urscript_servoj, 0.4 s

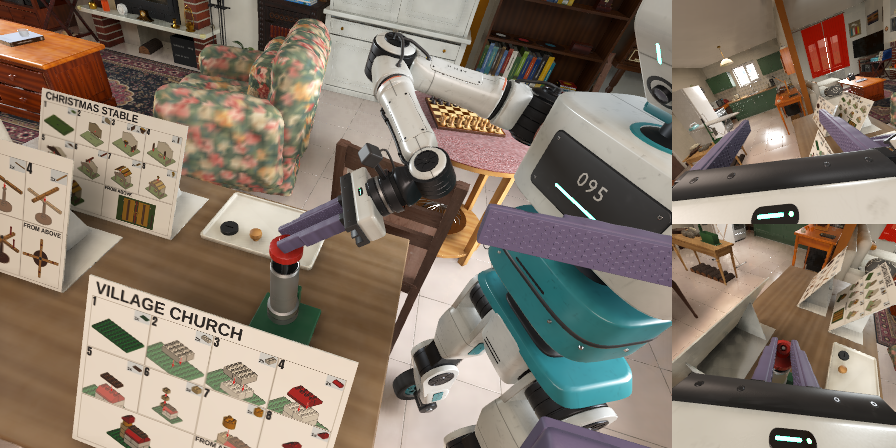R joints 99 30 -104 122 -140 91 106, 546 -120 294, 80 -13 -59, -16 -99 0, 24. L joints 49 61 1 130 -108 64 13, 494 238 609, 88 -47 -7, -47 -86 -19, 128. Torso joints 403. Base. Camera 610 307 727, -24 -70 -67, -97 21 13
servoj([1.7351, 0.5300, -1.8093, 2.1325, -2.4488, 1.5844, 1.8429]) # right
rq_move(207) # right
servoj([0.8625, 1.0702, 0.0150, 2.2703, -1.8807, 1.1246, 0.2356]) # left
rq_move(0) # left
set_torso([0.403])
set_base([0.000, 0.000, 0.0000])

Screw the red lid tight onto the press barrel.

servoj([1.7153, 0.5282, -1.8226, 2.1304, -2.4745, 1.5800, 1.8544]) # right
rq_move(255) # right
set_base([0.000, 0.000, -0.0002])
